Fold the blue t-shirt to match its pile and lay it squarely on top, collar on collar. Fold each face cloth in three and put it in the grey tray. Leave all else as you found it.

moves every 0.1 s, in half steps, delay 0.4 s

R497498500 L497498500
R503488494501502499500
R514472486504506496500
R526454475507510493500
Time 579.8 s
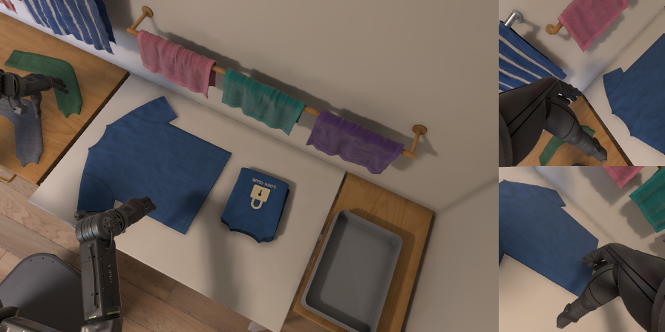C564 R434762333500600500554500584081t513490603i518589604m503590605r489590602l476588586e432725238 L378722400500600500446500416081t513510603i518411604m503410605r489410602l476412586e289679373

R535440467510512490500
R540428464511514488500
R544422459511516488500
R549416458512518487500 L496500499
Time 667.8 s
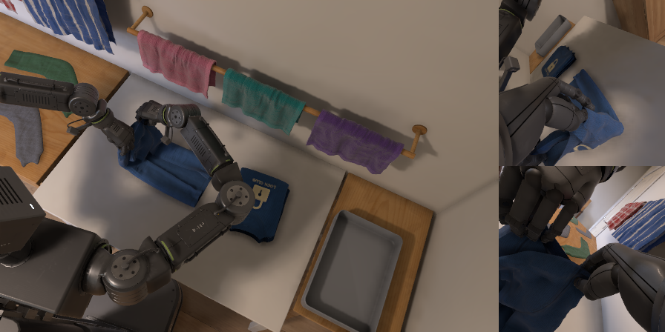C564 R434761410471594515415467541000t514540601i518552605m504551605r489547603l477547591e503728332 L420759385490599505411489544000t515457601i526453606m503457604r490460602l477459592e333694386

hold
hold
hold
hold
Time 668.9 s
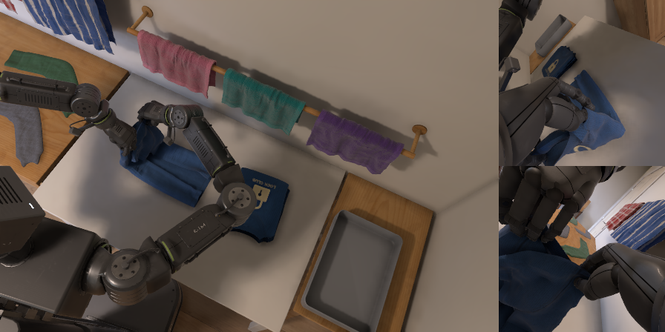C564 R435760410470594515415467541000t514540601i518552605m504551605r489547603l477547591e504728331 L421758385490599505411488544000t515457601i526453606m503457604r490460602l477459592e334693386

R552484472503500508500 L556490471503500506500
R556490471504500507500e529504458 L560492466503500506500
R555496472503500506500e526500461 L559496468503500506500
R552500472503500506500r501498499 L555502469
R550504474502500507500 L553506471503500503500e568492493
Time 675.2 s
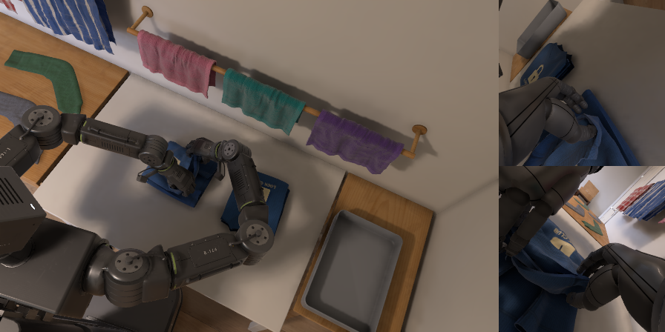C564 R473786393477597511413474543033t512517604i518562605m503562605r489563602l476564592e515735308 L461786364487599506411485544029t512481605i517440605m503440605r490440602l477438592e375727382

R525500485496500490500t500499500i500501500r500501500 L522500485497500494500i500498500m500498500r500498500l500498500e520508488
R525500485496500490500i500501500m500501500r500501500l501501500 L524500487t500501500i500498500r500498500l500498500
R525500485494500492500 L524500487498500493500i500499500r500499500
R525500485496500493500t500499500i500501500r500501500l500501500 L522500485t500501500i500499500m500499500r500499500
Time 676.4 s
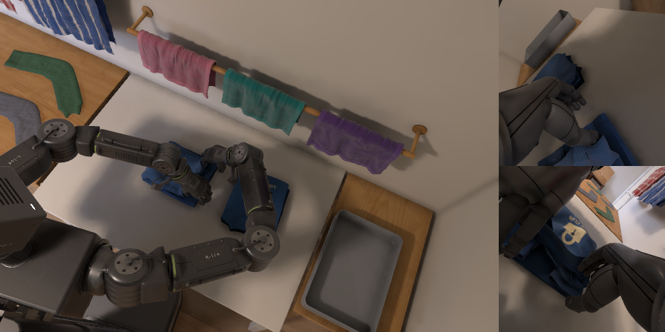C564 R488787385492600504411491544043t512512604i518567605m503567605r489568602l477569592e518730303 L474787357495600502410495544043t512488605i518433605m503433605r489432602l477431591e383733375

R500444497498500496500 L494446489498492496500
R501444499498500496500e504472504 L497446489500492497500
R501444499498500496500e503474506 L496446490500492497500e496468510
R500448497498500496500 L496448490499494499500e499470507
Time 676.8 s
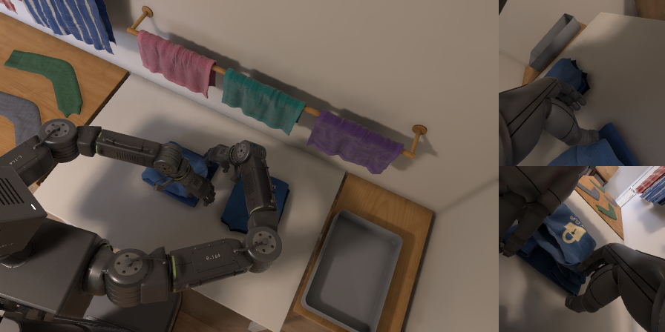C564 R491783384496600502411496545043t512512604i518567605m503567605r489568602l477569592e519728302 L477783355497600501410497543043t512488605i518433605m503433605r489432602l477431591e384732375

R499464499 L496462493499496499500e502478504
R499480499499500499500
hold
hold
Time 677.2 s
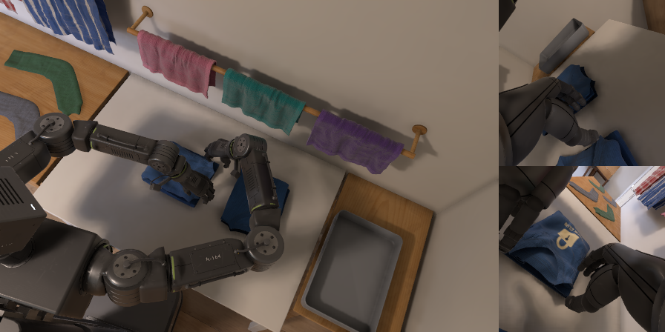C564 R492773384499600501411499545043t512512604i518567605m503567605r489568602l477569592e520723302 L477773353499600500407499538043t512488605i518433605m503433605r489432602l477431591e383727377

hold
hold
hold
R496500499
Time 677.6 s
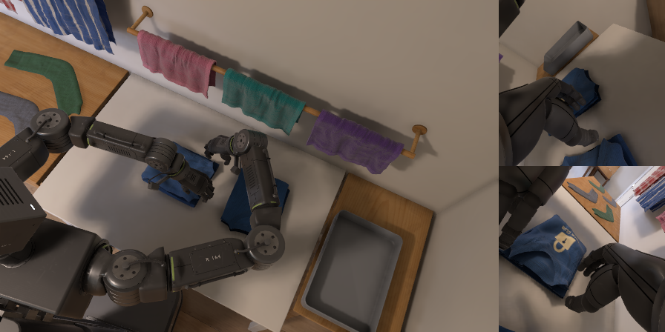C564 R492768384500600500411500545043t512512604i518567605m503567605r489568602l477569592e520722302 L476769352500600500407500536043t512488605i518433605m503433605r489432602l477431591e383724378

L497498497
R496498499
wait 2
R497494497 L496494499
R497480497e499484504 L496480499e500482500
R499462499e499464504 L496462499e500464500
R497448500e499450504 L499450499e501450499
R496450499e499450504 L497450497e501452499
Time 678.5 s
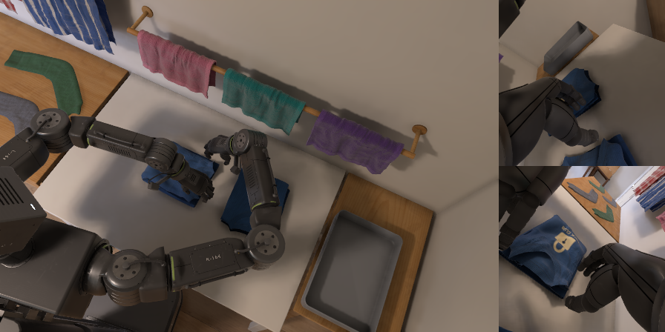C564 R492768384500600500411500545043t512512604i518567605m503567605r489568602l477569592e520722302 L476768352500600499407500536043t512488605i518433605m503433605r489432602l477431591e383724378

R496460499e499462504 L499460499e501462499
hold
hold
hold
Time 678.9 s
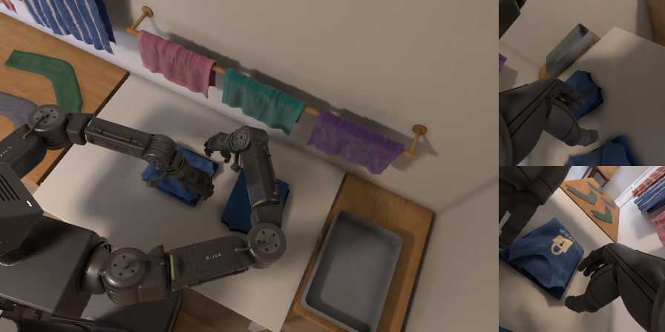C564 R492763384500600500411500545043t512512604i518567605m503567605r489568602l477569592e520717302 L476763352500600499407500536043t512488605i518433605m503433605r489432602l477431591e382719378

hold
hold
hold
L494498497 B500499500
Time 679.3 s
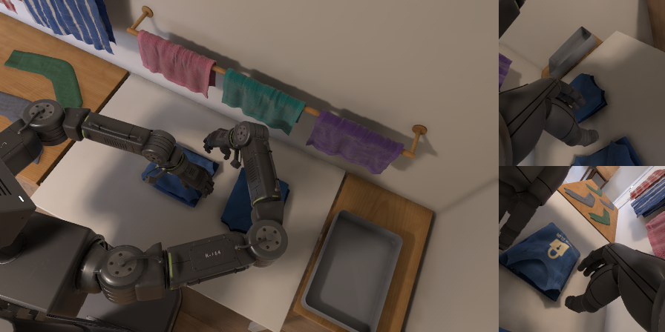C564 R491759384500600500411500545043t512512604i518567605m503567605r489568602l477569592e520712302 L476759352500600499407500536043t512488605i518433605m503433605r489432602l477431591e383714378

R496498499 L493498499 B500498501
R493498499 L492498500 B500496501
R490498499 L489500500 B500495502
R487498499 L487500499 B500494502
R484498499 L484500499500502500500 B500493502
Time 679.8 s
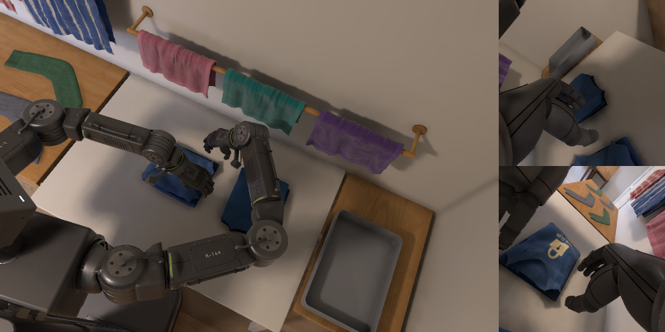C564 R491758384500600500411500545043t512512604i518567605m503567605r489568602l477569592e520712302 L476758352500600499407500536043t512488605i518433605m503433605r489432602l477431591e383714378

R482498499500502500500 L480498500 B500491503
R480498500 L479498502 B500490504
R480498500 L479498502500502500500 B499489504
R477498500500502500500 L476498502 B499488503
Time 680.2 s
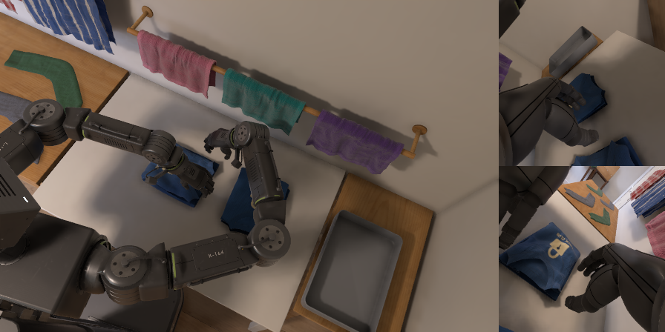C564 R492758384500600500410500544043t512512604i518567605m503567605r489568602l477569592e522712302 L477759352500600500407500536043t512488605i518433605m503433605r489432602l477431591e383714378

R475498501 L473498502500502500500 B500487504
R475498501500502500500 L472498501 B500486505
R473500502500502500500 L470500505500502500500 B500485505
R472498501500504500500 L469498503500504500500 B499485505
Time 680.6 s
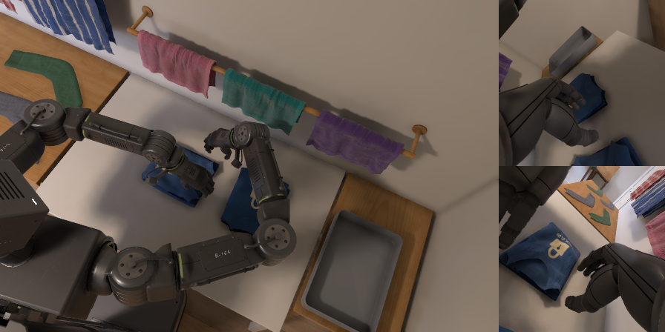C564 R492758384500600500410500544043t512512604i518567605m503567605r489568602l477569592e526712303 L477759352500600499407500536043t512488605i518433605m503433605r489432602l477431591e383714378

R472498501 L468498502 B500484505
R469498501 L466498501 B500484506
R468498502500502500500 L465498502500502500500 B500483506
R469500503 L466500504500504500500 B499483506
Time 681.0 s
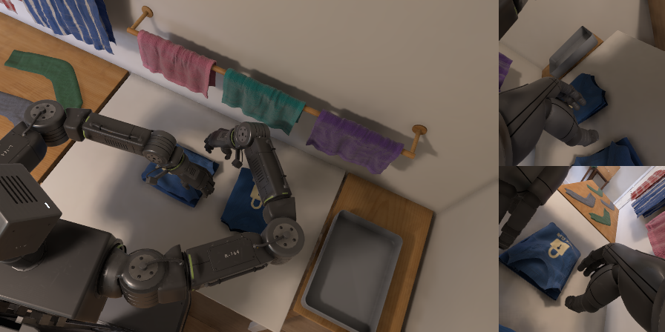C564 R492758384500600500410500544043t512512604i518567605m503567605r489568602l477569592e531712304 L477759352500600500407500536043t512488605i518433605m503433605r489432602l477431591e383715378

R468498502500504500500 L465498502 B499483505
R467498499 L465498502 B499483505
R467498499501504499500 L463498504500502500500 B500483506
R469498501 L465500505e469494506 B500483506
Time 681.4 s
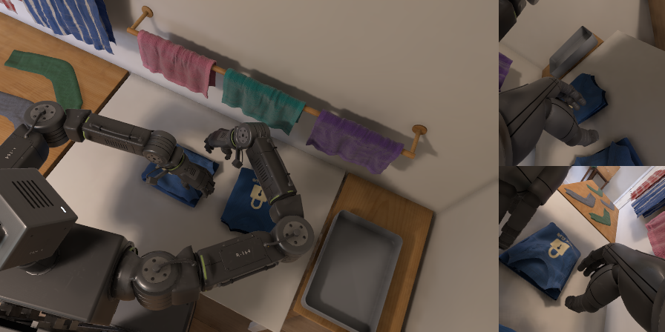C564 R492758384500600500410500544043t512512604i518567605m503567605r489568602l477569592e536713305 L477758352500600500407500535043t512488605i518433605m503433605r489432602l477431591e383715378

R469498503500502500500 L466500504500504500500 B500483506
R469498503500502500500 L466498504 B500483505
R469498501 L469498501500504500500 B500484505
R472498501500504500500 L469498503 B499485505
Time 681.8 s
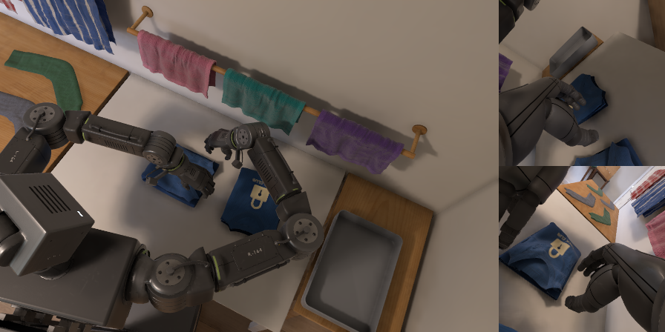C564 R492758383500600500410500544043t512512604i518567605m503567605r489568602l477569592e542713307 L477758352500600500407500536043t512488605i518433605m503433605r489432602l477431591e383715376

R472498501 L470498502 B499485505
R472498501 L470498502500502500500 B500486505
R475498501500502500500 L472500501 B500487504
R477498500 L475500503500504500500 B500488504
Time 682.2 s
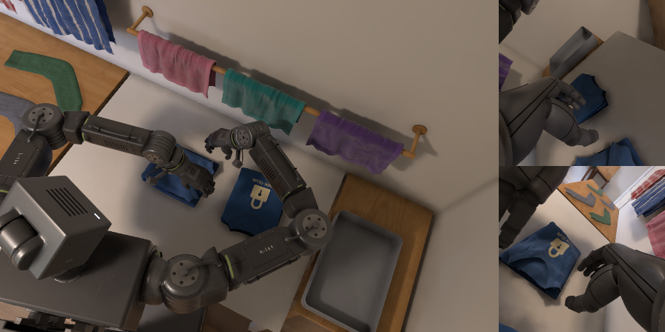C564 R493758384501600500410501544043t512512604i518567605m503567605r489568602l477569592e547713310 L477758352500600500407500536043t512488605i518433605m503433605r489432602l477431591e383714375

R477498500 L476500502 B499489504
R480498500503502500500 L477498500 B500490504
R482498499 L479498499 B500491503
R484498499500502500500e496492510 L483498500 B500492502
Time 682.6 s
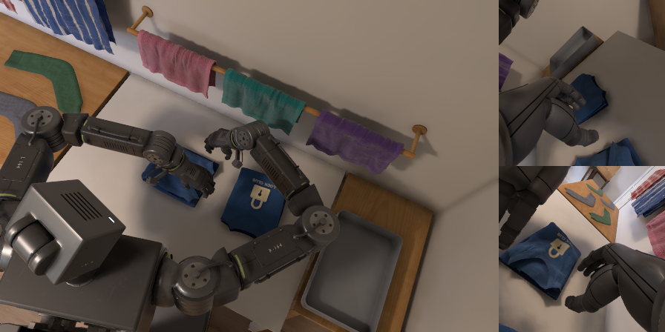C564 R492758384500600500410501544043t512512604i518567605m503567605r489568602l477569592e552714312 L477758352500600500407500536043t512488605i518433605m503433605r489432602l477431591e382715373

R486500500e496492510 L486500500499502501500 B499494502
R489498500e497498506 L487500499 B500495502
R490498499e496500507 B500496501
Re499504501 L492498500
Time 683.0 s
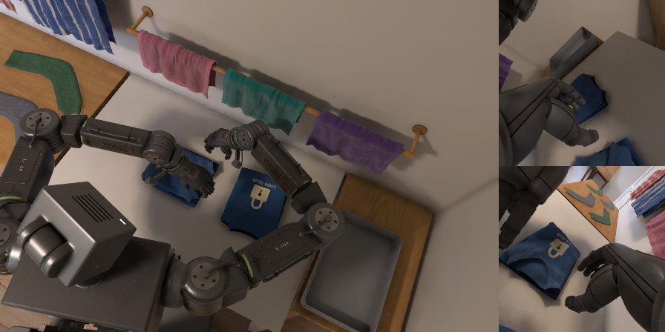C564 R492758384500600500410500544043t512512604i518567605m503567605r489568602l477569592e555714314 L477758352501600500407501536043t512488605i518433605m503433605r489432602l477431591e382715372

hold
hold
hold
hold
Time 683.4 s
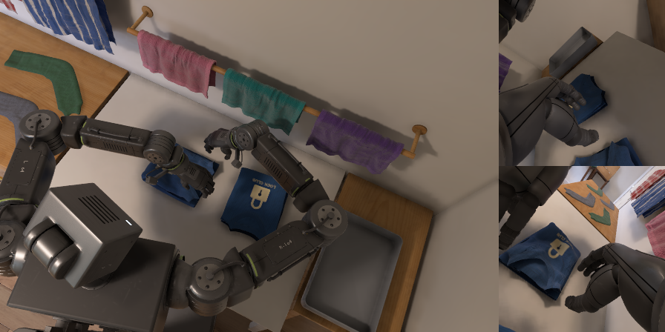C564 R492758384500600500410500544043t512512604i518567605m503567605r489568602l477569592e556713315 L477758352500600499407500536043t512488605i518433605m503433605r489432602l477431591e382715371

hold
R490502502500498500500 L490502502500484500500
R480506506501496501500t500499500m500501500r500501500l500501500 L482506507500470497500t500501500i500499500r500499500
R473508510501494501500 L473508510500458497500
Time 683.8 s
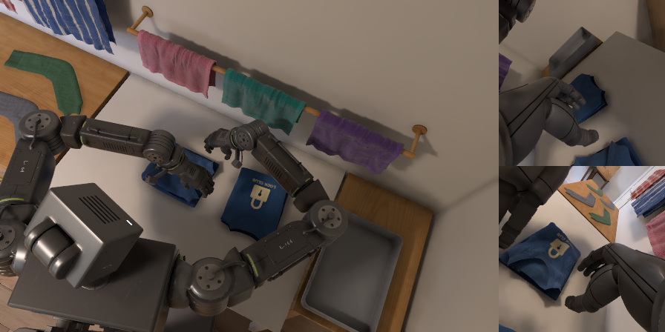C564 R492758384500600500410500544043t512512604i518567605m503567605r489568602l477569592e556713315 L477758352500600499407500536043t512488605i518433605m503433605r489432602l477431591e382715371

R471508513501494501500 L473508510500456497500
R472508512501494501500 L473508510500454497500
R472508512501494501500i500501500 L475510509500454497500m500499500l500499500
R473508510501494501500 L475510509501454499500
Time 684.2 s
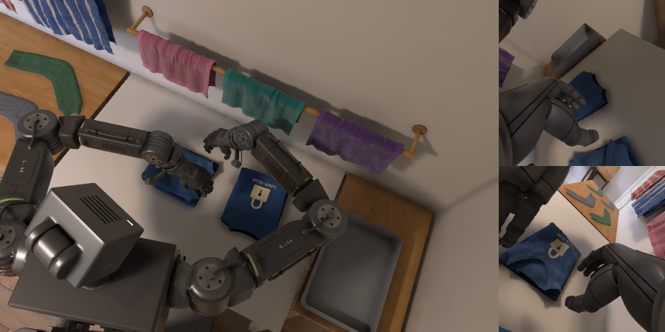C564 R491759384500600500410500543043t512511604i518567605m503567605r489568602l477570592e556714316 L476759353500600499404500529043t512488605i518433605m503433605r489432602l477431591e380715371

R472508512501494501500 L475510509500454500500
R475508512 L473508510500454500500
R472510512501494501500 L475508512500454497500
R473510510501494501500 L475508512500454497500e483516492
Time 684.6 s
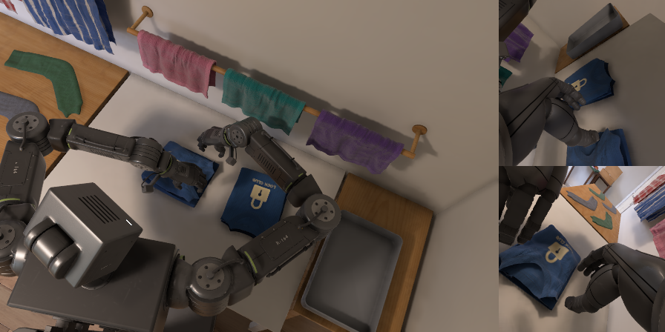C564 R486761387499600500408499540044t512511604i518567605m503568605r489568602l476570592e553715320 L471761355502600499400502502044t512489605i518432605m503432605r489432602l477430591e374716370

R473510510501494501500 L475510512501454499500
R475508512501494501500 L475510509501454499500
R475508512500494503500t500499500m500501500r500501500 L475510509501454499500t500501500i500499500r500499500
R473508510 L475510509501454499500e499504499
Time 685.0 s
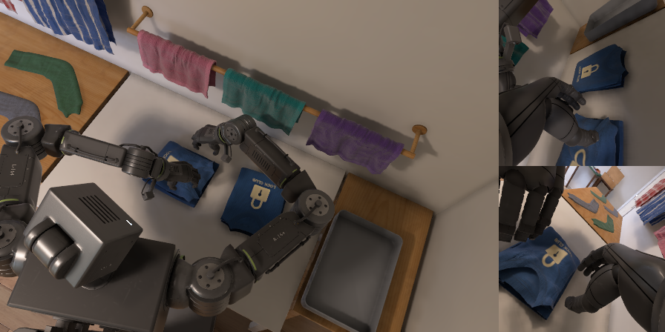C564 R482762389498600501407498537044t512511604i518568605m503568605r489568602l476570592e550717323 L467762357503600500403502475044t512489605i518432605m503432605r489432602l477430591e370720368

R472508512501494501500 L476508510501456499500e503492503
R472508512501494501500 L476508510503456500500e507482507
R475508512501494501500i500501500l500501500 L476508510503454500500m500499500l500499500e513478510
R475510512501494501500 L476510510501454501500e519460515
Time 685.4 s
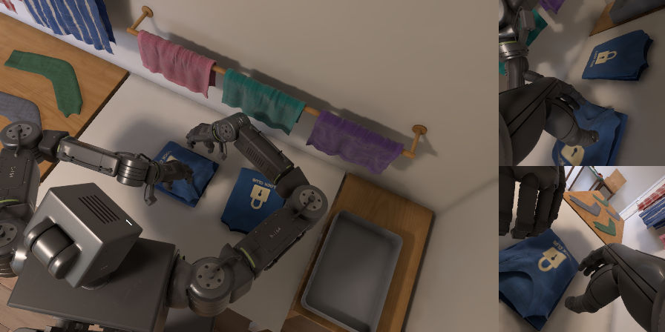C564 R478764391497600501406497533045t512511604i518568605m503568605r489569602l476570592e547719327 L463764360504600501414504449045t512489605i518432605m503432605r489431602l477430591e368723367

R475510512501496501500 L476510508500454500500e532424522
R473508510501494501500 L478510509500456500500e546390525
R473508510501494501500e483504512 L476508510501454499500e558376520
R473508510500494503500 L475508512503454500500e565376513
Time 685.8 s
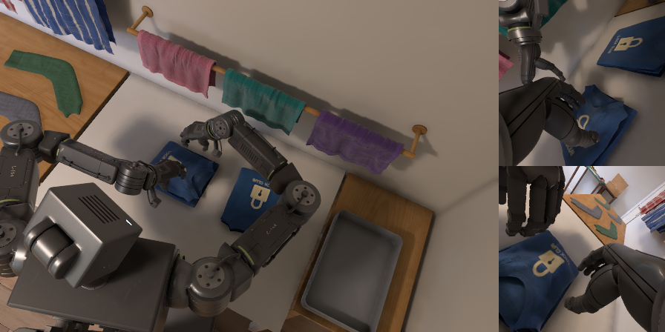C564 R473766394496600501405496530046t512510604i518568605m503569605r489569602l476571592e543720330 L459766362504600503431505428046t512490605i518431605m503432605r489431602l477429591e368721367

R475510512501494501500 L473508513501454501500e574388501
R473510510501494501500 L475508512501454501500e575404494
R473510510501494501500t501499500m500501500 L475508512501452501500t501501500e571422490
R473508510 L475508512503452500500e565438487
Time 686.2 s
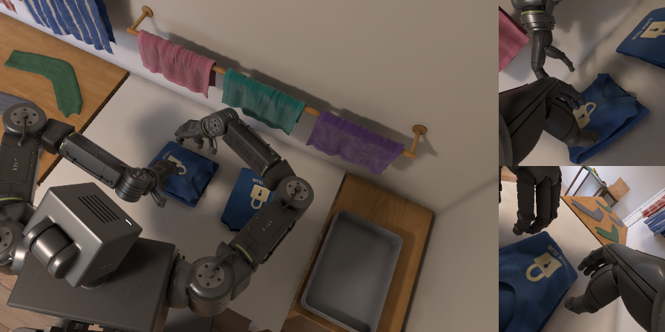C564 R469768396495600501404495527046t512510604i518569605m503569605r489569602l476571592e539721333 L455768363503600504450505413046t512490605i518431605m503431605r489431602l476429591e375706371

R475508512501496501500t500499500 L476508510503454500500e562448485
R475508512501494501500 L476508510503454500500e556458485
R475508512500494503500i500501500r500501500 L476508510501454501500i500499500m500499500r500499500e551468485
R473508510500494503500 L476508510501454501500e544476486
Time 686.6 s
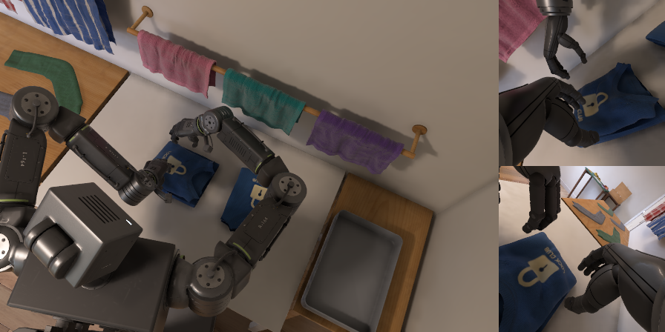C564 R464770398494600502403494523046t512510604i518569605m503569605r489569602l476571592e535722336 L450770366502600506479506402046t512490605i518431605m503431605r489431602l476429591e388689371

R473510510501494501500 L476510510501454501500e539484488
R472508512501494501500 L476510510501454501500e535488489
R473510510501494501500 L476510510501456501500e527492492
R478514509501496501500 L478514515501460501500e521504495
